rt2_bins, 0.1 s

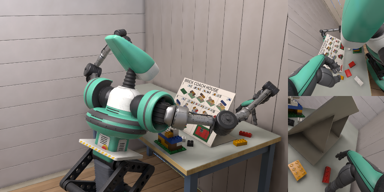R 587 -432 859, 1 0 -100, 16 99 1, 96, tips 15 -9 124, 24 103 125, 6 103 125, -10 40 66, -22 39 60. L 332 149 1110, 0 0 -100, -27 96 0, 10, tips 15 -34 125, 23 -59 126, 6 -60 126, -10 -40 66, -22 -39 59. Base. Camera -799 -953 1426, 70 65 -30, 67 -74 -1

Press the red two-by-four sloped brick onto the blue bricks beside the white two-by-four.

0 131 129 120 128 128 141 0 128 128 128 128 128 128 128 128 128 128 128 128 128 128 128 128 128 128 128 128 128 227 128 128 128 128 128 128 128 128 128 128 128 128 128 128 128 128 128 128
